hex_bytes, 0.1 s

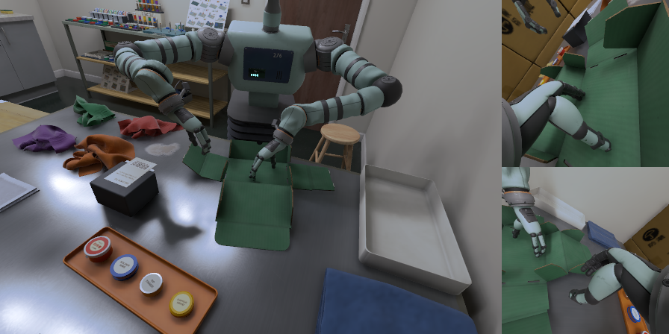R -115 369 581, 20 98 9, 70 -8 -71, 39, tips 13 14 104, 17 65 106, 3 66 105. L 75 496 650, -3 100 -3, 75 4 66, 81, tips 13 11 103, 18 -89 104, 5 -89 106. Base. Camera 509, 4 59 80, 100 -7 0

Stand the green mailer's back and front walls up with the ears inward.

8008008008008008008368008008008008008008008008007EB7EB8027EF800818117800800800800800800800800800800800800
